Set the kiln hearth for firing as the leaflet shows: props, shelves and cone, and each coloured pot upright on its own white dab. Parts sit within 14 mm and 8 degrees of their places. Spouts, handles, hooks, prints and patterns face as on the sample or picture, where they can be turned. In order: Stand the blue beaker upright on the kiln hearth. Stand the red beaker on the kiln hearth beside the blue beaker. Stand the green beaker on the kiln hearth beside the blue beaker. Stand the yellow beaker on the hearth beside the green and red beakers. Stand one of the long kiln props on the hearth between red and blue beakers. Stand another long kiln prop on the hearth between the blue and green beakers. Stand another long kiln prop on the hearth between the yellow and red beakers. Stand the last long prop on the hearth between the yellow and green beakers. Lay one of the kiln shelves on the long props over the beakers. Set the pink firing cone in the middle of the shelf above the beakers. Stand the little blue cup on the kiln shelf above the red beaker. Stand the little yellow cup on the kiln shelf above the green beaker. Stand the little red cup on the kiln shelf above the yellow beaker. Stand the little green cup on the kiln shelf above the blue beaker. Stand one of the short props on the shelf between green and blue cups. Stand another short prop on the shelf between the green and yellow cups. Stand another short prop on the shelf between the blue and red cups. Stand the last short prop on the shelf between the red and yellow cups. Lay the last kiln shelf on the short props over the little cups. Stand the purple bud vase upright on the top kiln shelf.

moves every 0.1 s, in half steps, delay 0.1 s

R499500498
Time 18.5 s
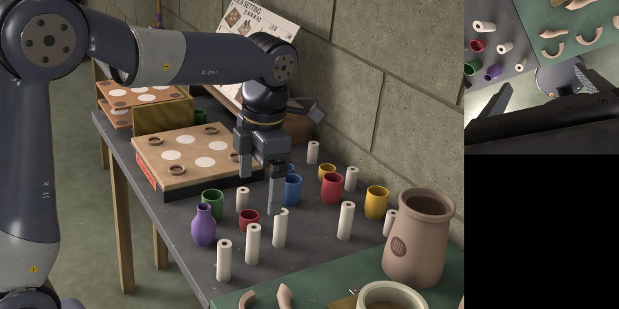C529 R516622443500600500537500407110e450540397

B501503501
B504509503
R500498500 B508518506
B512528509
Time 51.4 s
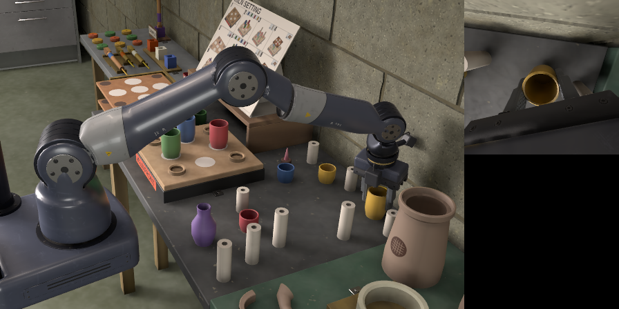C529 R592676521512598515577500437048e507591498

R488424502
R463432512
R437450521
R416462527
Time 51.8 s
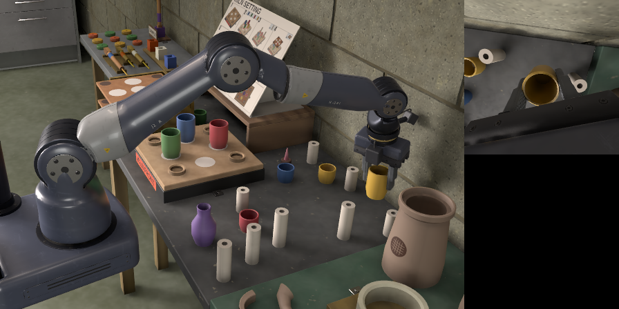C529 R589662523512598515577500437048e502582498

R404472532
R401480534
R400482533
R402486531
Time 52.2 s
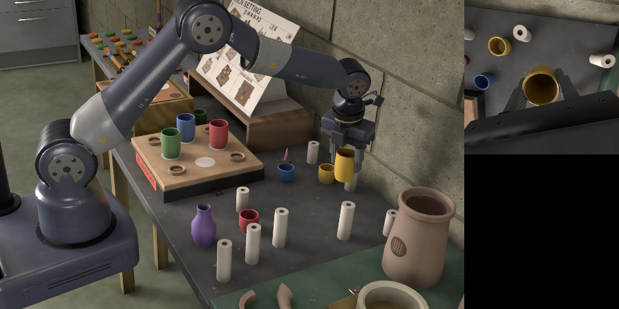C529 R569656529513598515577500436048e488564500

R400488533
R399490534
R400490533
R400494533
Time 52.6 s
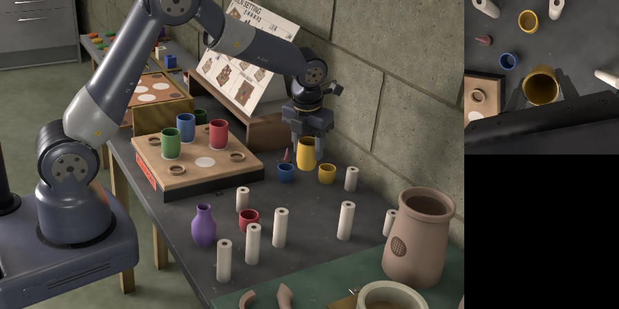C529 R548653537513598515577500436048e473553502

R400496533
R400496533
R402496531
R402500531
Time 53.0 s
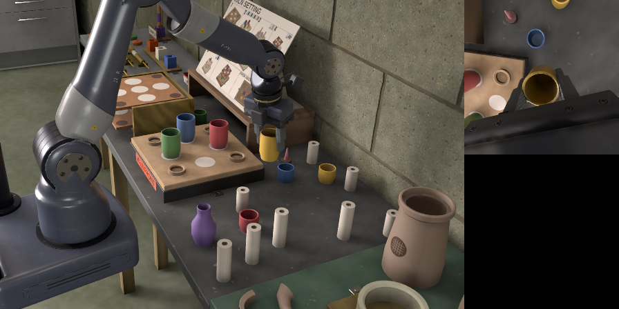C529 R526653544512598515577500436048e459546502

R399502534
R401504534
R404508532
R416514527
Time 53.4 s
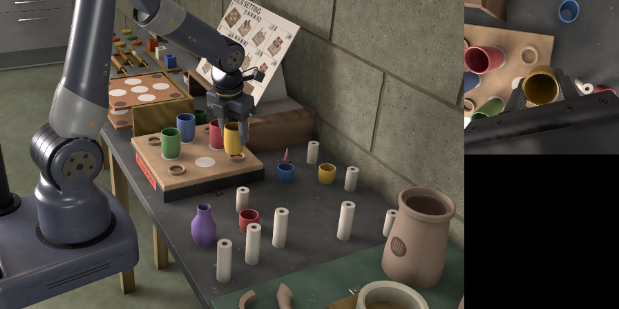C529 R501654553512598515577500436048e445541501

R432520522
R459522513
R483522504
R496514501
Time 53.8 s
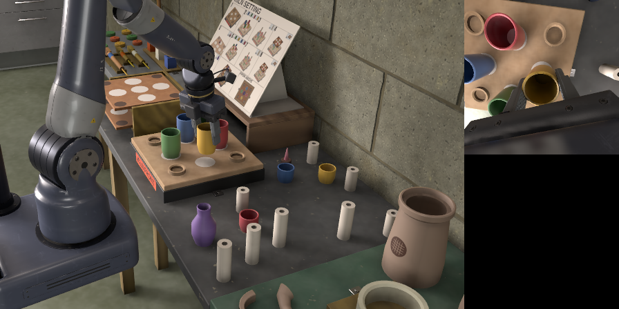C529 R489658557512598515577500437048e443541503

hold
hold
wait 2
R503500497
hold
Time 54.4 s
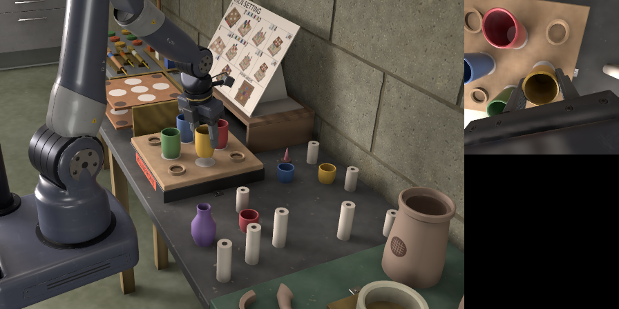C529 R489659557512598515577500437048e443541504

hold
hold
R500508497
R500520497
R500524497
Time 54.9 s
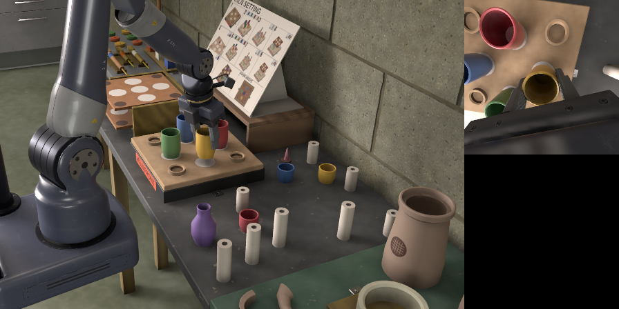C529 R489662557512598515577500437048e445542505

R499520498
R499514498
R500510500500500500518
hold
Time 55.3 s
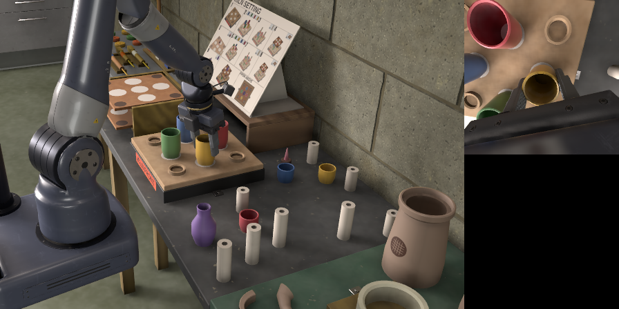C529 R489665557512598515577500437048e446543507

hold
hold
hold
hold
R500478497
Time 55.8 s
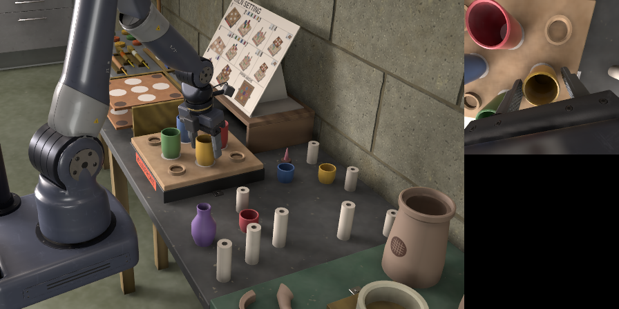C529 R489666557512598515577500437066e447543508

R500454497
R502432499
R505420496
R523428481
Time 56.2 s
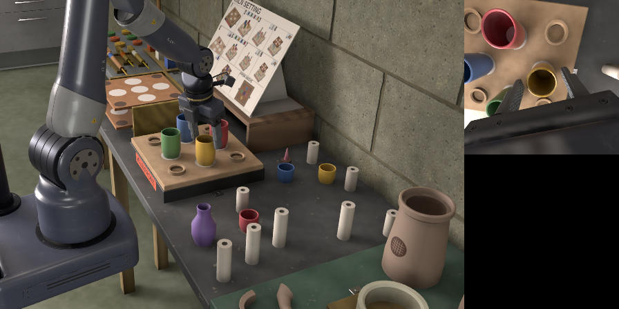C529 R489657557512598515577500437066e442541502

R548452464498500501489
R570472450497500503500
R581486441495500504500
R587494436495500504500
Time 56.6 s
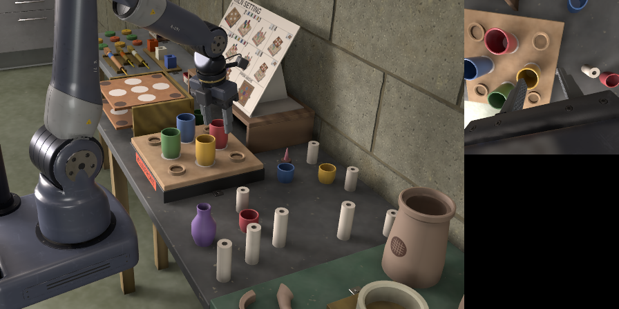C529 R499645550511598514577501437055e440539496

R589500435495500504500
R589504435493502504500
R589506435493502504500
R589508435494500502500
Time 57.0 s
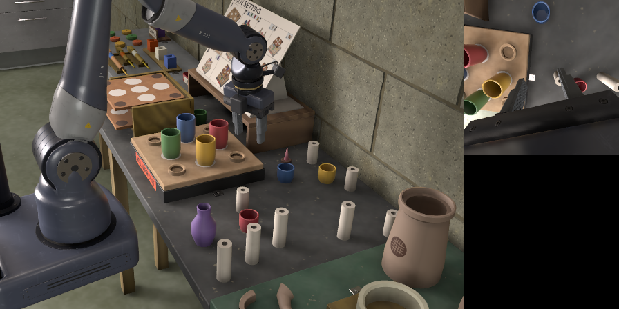C529 R518645536508599511577501436055e450542497

R589510435494500502500
R587510436494500505500
R586512437494500505500
R586516435494500502500
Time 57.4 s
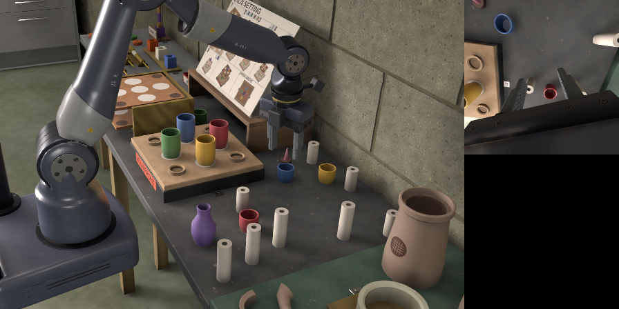C529 R540647521503600506577501436055e469549495

R586518435494500502500
R586520437494500502500
R581522441494500502500
R572526446497500503500
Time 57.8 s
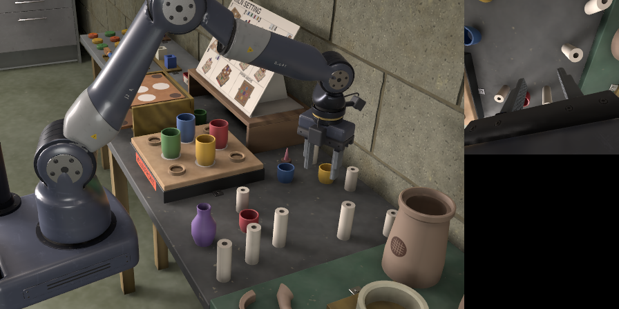C529 R559651507501600502577501436055e484560492

R558532455498500501500
R535530474
R514526489
R502514499499500498500
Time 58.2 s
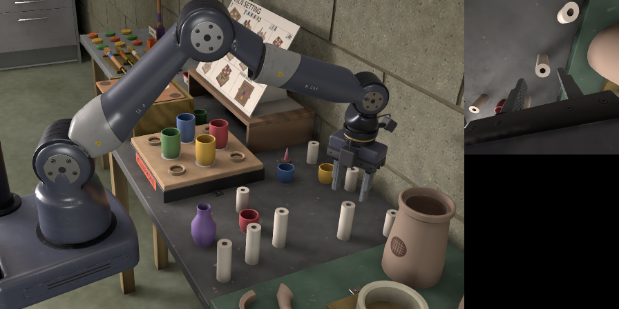C529 R569657499499600501577501436055e492567490

hold
hold
hold
hold
hold
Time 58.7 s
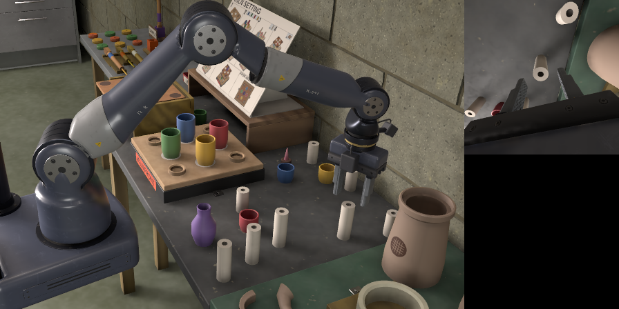C529 R570659499500600500577500436055e493568490

R497496500
hold
R497498500
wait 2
R498514501
R498532501
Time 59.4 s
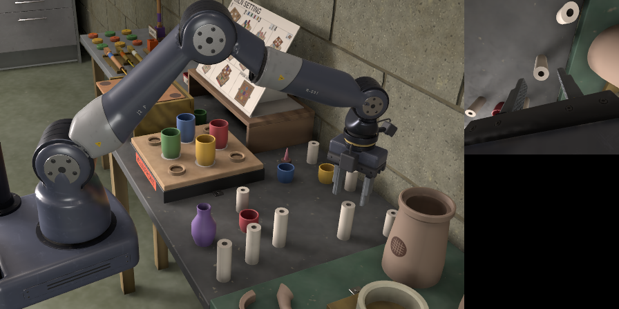C529 R569659499500600500577500436055e493568490

R498548501
R500552500500500500469
R499544498
R499526498
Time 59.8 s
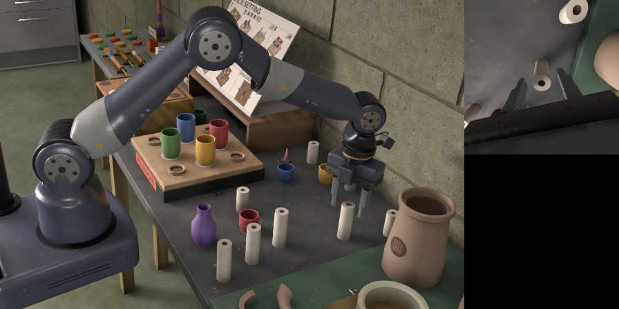C529 R570670499499600500577501436044e496572491

R497510500
R497502500
hold
hold
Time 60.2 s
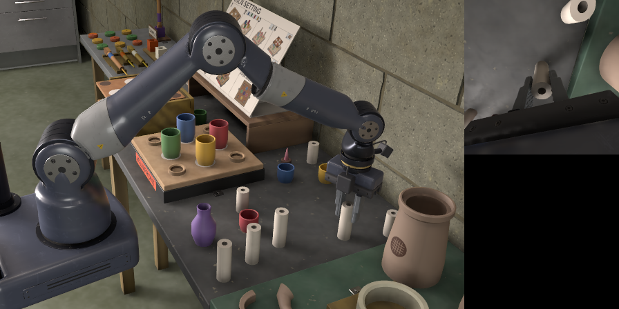C529 R570672499500600500577500436028e497572491

R499482498500500500496
R497460500
R498432501
R494420508
R476426527
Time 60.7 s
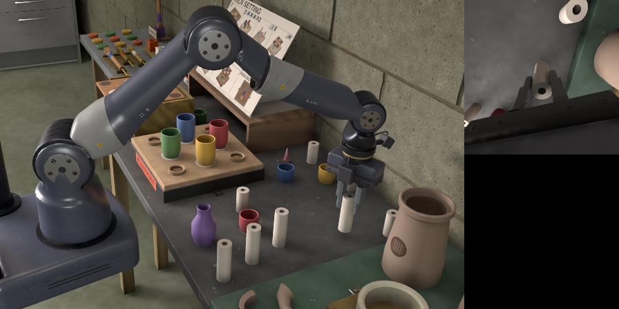C529 R570664499500600500577500436028e494569491

R457438551
R445446566
R440454572
R437460575
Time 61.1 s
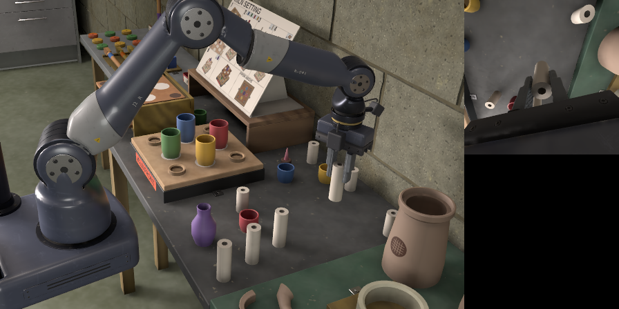C529 R562650509500600500577500436028e485561494

R436462576
R437464578
R437468578
R437470578
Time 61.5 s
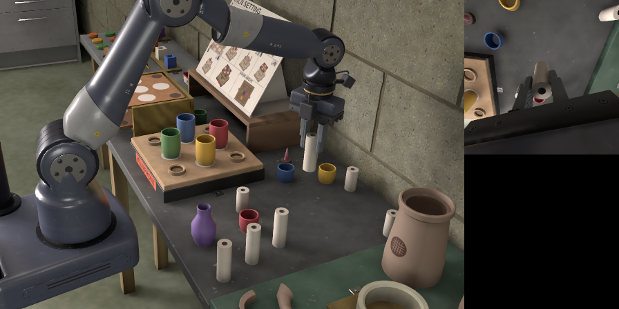C529 R548642526500600500577500436028e474553500

R435472579
R437474578
R435474579
R435476579
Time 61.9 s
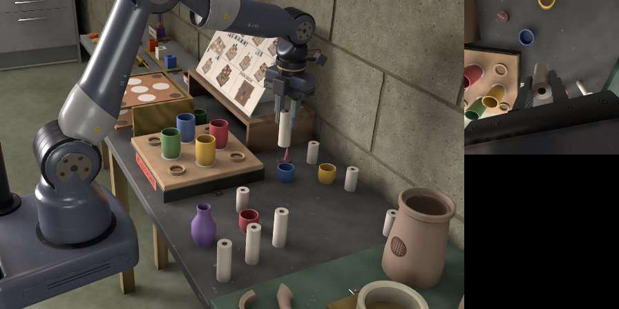C529 R534636543500600500577500436028e465549505

R435478579
R435482579
R435484579
R435486582
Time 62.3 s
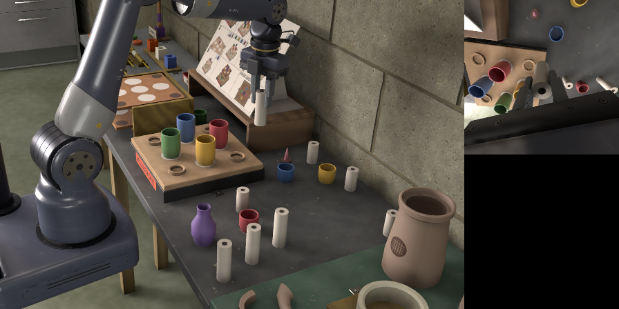C529 R520632561500600500577500436028e459548510

R435488579
R435494579
R434500580
R435512579
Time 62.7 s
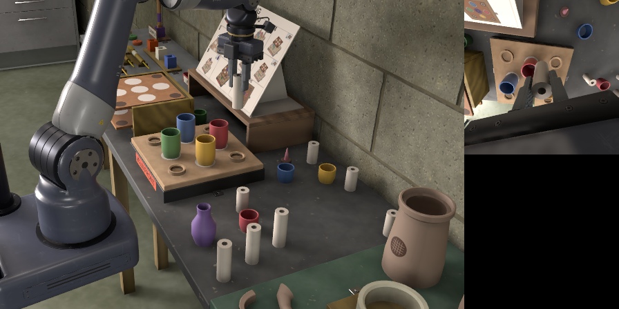C529 R506630579500600500577500436028e454549517

R440524575
R450548562
R461566547
R478574526
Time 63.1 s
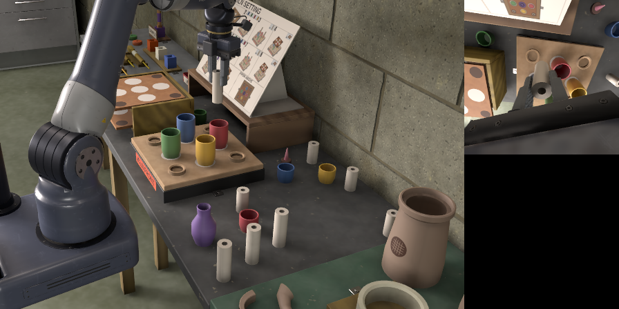C529 R492638597500600500577500436028e452554529

R489570509
R497554500
R499532498
R500512497
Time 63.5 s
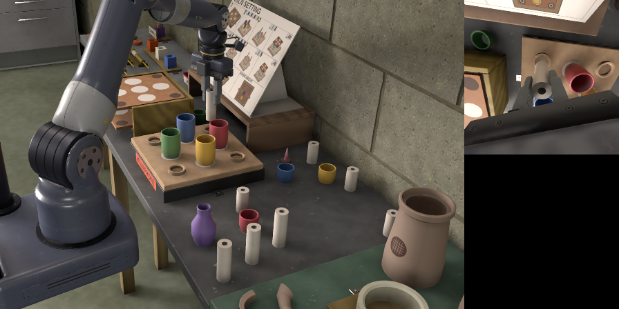C529 R490651600499600500577500436028e453557533

hold
hold
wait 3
R502498496
hold
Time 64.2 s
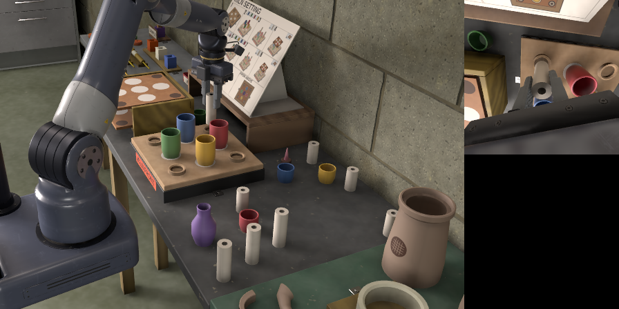C529 R490653600499600500577500436028e454558533

hold
hold
R499510498
R497522497
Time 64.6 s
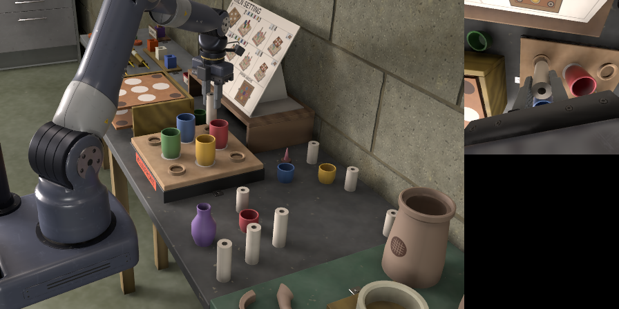C529 R491653599500600500577500436028e454557533

R499528496
R500524497
R502518499
R500510497
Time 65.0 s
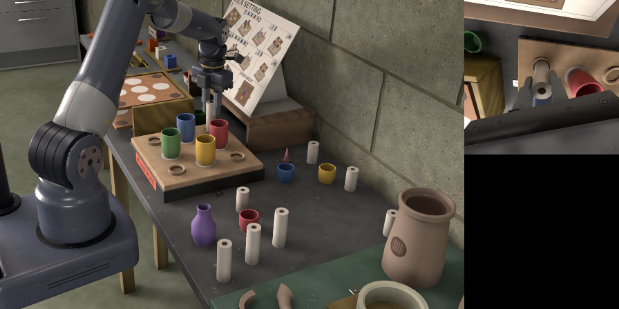C529 R490659599499600500577501436028e455559535

hold
R499500498
hold
hold
R500500497500500500518
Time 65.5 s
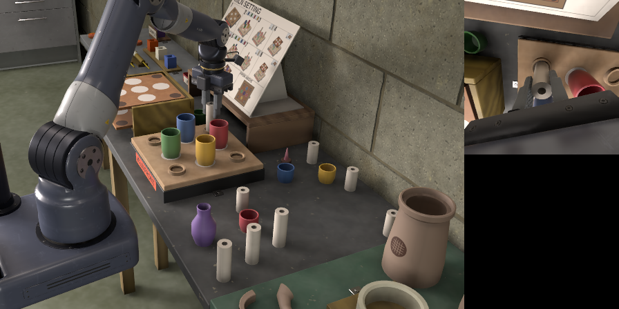C529 R490660599499600500577500436028e455560535

hold
hold
hold
hold
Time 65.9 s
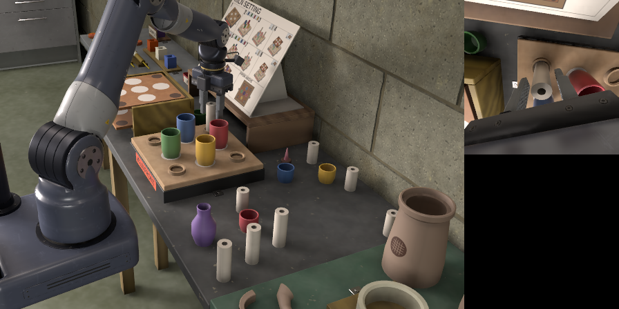C529 R490660599499600500577500436046e455560536

hold
R499478498
R500454497
R499430496
R501418492
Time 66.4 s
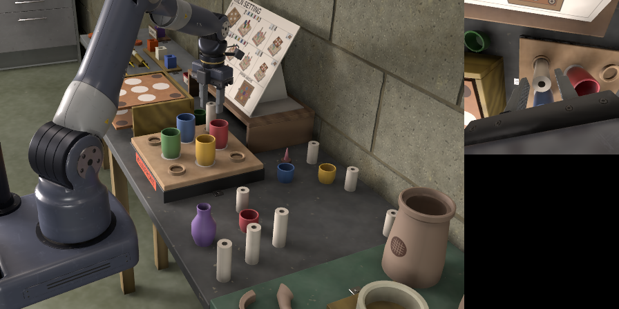C529 R490654599499600500577500436046e454558534

R502432465
R506454435500500500509
R508474408
R509486394
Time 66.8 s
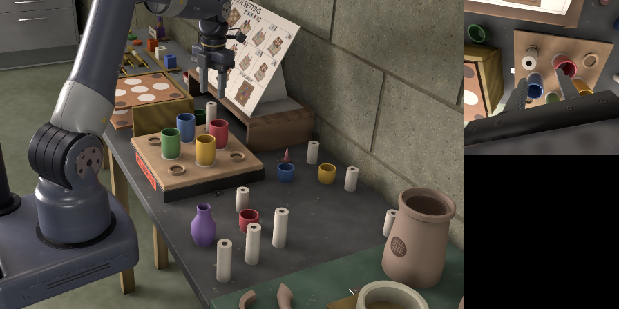C529 R491641590500600500577500436054e451552525

R511494387
R511498387
R511502387
R510504389
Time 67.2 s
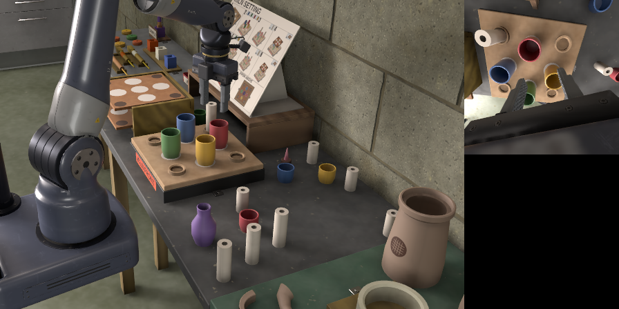C529 R493640566500600501577501436055e446544510

R508506387
R510506389
R511508390
R511510390
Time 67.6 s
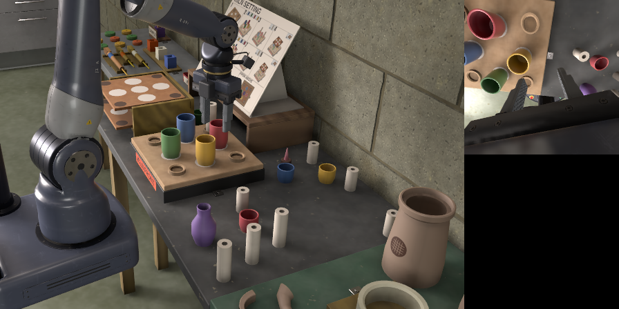C529 R496642539499600501577501436055e439539495

R511510390
R511512390
R511512390
R512512392
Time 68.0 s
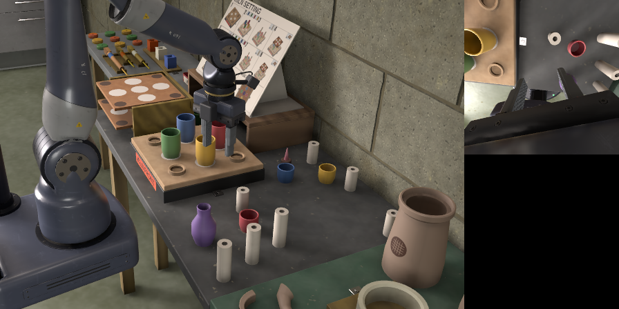C529 R497645518499600501577501436055e436538489

R511514390
R512516389
R512518389
R514520391
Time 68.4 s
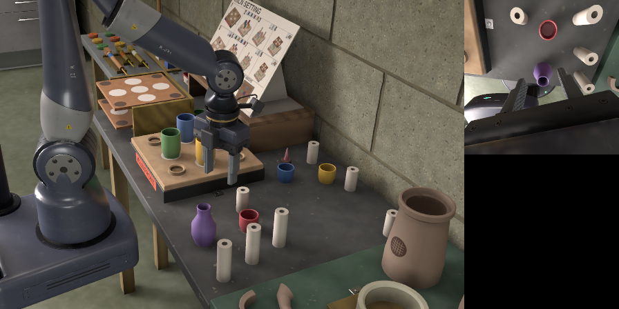C529 R500648491500600501577501436055e434538484

R512520392
R512524392
R511528403
R509530420
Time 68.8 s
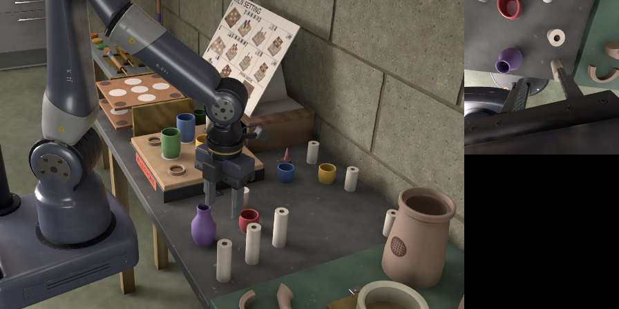C529 R501653471500600501577501436055e439538482

R508530450
R505528478
R502516493
hold
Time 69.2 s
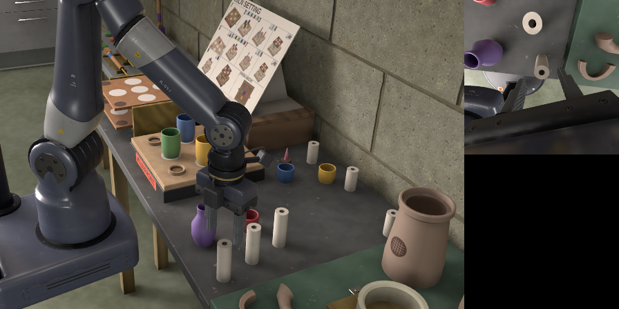C529 R502659462500600500577501436055e446540478

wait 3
R501500502
R501502502
hold
hold
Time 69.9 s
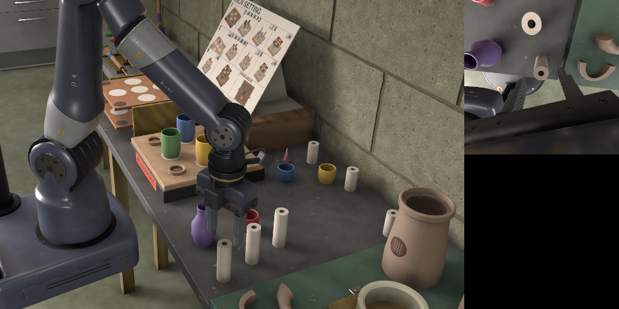C529 R503659462500600500577500436055e447540478

hold
R501516502
R501532502
R501548502
R500554500502500499469
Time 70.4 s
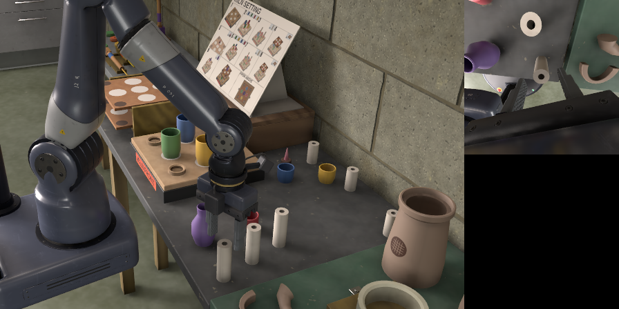C529 R503663462500600500577500436055e450541477

R500542500
R500526500
R500512500
hold
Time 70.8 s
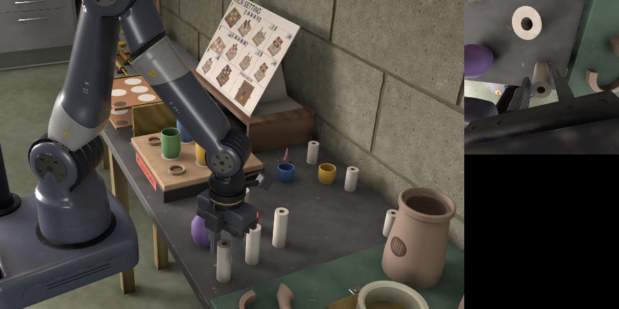C529 R503672462500600501577500436030e458544474

hold
hold
R498500501500500500495
hold
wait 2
